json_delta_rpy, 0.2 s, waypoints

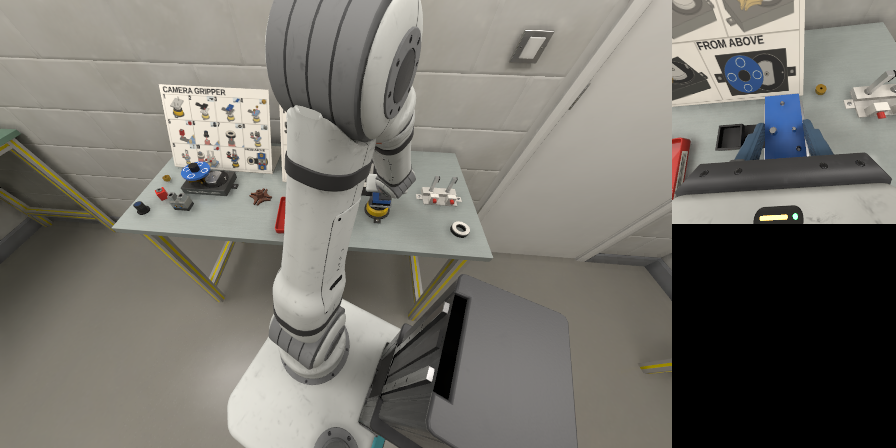R 90 -478 111, 27 -62 -74, -92 -39 -1, 53. Base. Head -62 52. Camera -41 84 632, 29 -55 -79, -88 -47 0

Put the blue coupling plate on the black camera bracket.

{"arm": {"position": {"x": -0.1, "y": 0.0, "z": -6.2}, "rotation": {"roll": 0.0, "pitch": -0.1, "yaw": 0.0}, "grip": 0.40}, "base": {"forward": 0.1, "left": 0.0, "turn_left": 0.0}}
